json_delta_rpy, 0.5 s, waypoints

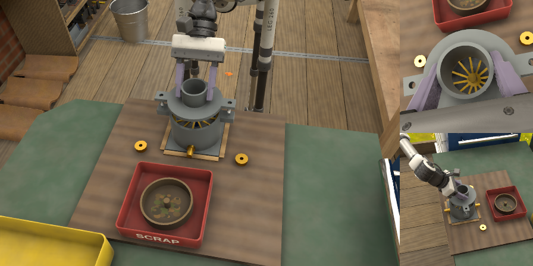R 665 -60 158, 67 -8 -74, -11 -99 0, 58. Camera 1198 7 665, -64 -7 -77, -7 100 -3

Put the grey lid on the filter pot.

{"arm": {"position": {"x": -0.4, "y": -0.6, "z": -12.0}, "grip": 0.43}}
